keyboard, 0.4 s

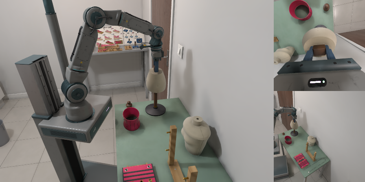R 100 442 1044, 0 100 0, -5 0 100, 40. Base. Camera 1569, -2 50 87, 100 5 0

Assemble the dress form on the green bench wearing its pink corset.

> f25 w8 q4 x10
